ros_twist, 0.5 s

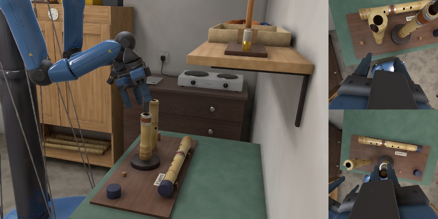R 520 -57 295, 36 13 -92, 34 -94 0, 24. L 412 87 214, 40 -15 -91, -36 -93 0, 65. Base. Camera 854 -1107 623, -23 92 -32, 97 26 4

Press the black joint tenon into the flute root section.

right_twist: {linear: {x: 0.003, y: -0.001, z: -0.013}, angular: {x: 0.00, y: 0.00, z: 0.00}}
right_gripper: {position: 0.000}
left_twist: {linear: {x: 0.000, y: 0.000, z: 0.000}, angular: {x: 0.00, y: 0.00, z: 0.00}}
left_gripper: {position: 0.065}
cmd_vel: {linear: {x: 0.000, y: 0.000}, angular: {z: 0.000}}
